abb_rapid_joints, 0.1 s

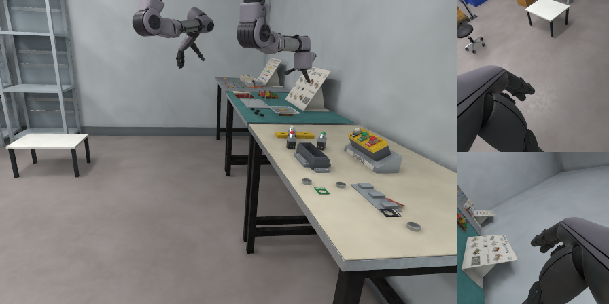R joints -3 0 93 81 -26 -104, 553 -142 1097, 78 11 -61, 46 56 69, 96, tips 15 -12 123, 26 106 124, 5 106 125, -16 106 122, -40 102 103. L joints -27 -4 126 -29 -96 123, 251 345 1110, 39 -8 -92, 49 -82 28, 96, tips 15 12 123, 26 -105 124, 5 -106 125, -16 -106 122, -40 -102 103. Torso joints 766. Base. Camera -789 -935 1211, 68 65 -34, 70 -71 4
T_ROB_R: MoveAbsJ [-3.3,0.2,93.1,80.7,-25.6,-104.1], vmax, fine, tool0;
T_ROB_R: g_MoveTo 96.0;
T_ROB_R: Set_thumb [15.0,-12.0,123.1];
T_ROB_R: Set_index [25.9,105.5,124.4];
T_ROB_R: Set_middle [5.0,106.3,125.3];
T_ROB_R: Set_ring [-16.1,106.3,121.7];
T_ROB_R: Set_little [-39.7,102.1,103.2];
T_ROB_L: MoveAbsJ [-27.2,-4.1,126.2,-29.3,-95.8,122.9], vmax, fine, tool0;
T_ROB_L: g_MoveTo 96.0;
T_ROB_L: Set_thumb [15.0,12.0,123.1];
T_ROB_L: Set_index [25.9,-105.4,124.4];
T_ROB_L: Set_middle [5.0,-106.2,125.3];
T_ROB_L: Set_ring [-16.1,-106.4,121.7];
T_ROB_L: Set_little [-39.7,-102.0,103.2];
Set_torso [766.3];
Set_base [0.0,0.0,0.0];

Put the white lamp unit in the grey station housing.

T_ROB_R: MoveAbsJ [-10.7,4.1,102.8,67.1,-39.4,-93.3], vmax, fine, tool0;
T_ROB_R: Set_thumb [15.0,-11.9,123.1];
T_ROB_R: Set_index [25.9,105.4,124.4];
T_ROB_R: Set_middle [5.0,106.2,125.3];
T_ROB_R: Set_ring [-16.1,106.2,121.8];
T_ROB_R: Set_little [-39.7,102.0,103.2];
T_ROB_L: MoveAbsJ [-27.2,-4.2,126.1,-29.6,-95.7,122.9], vmax, fine, tool0;
Set_base [0.0,0.1,0.0];
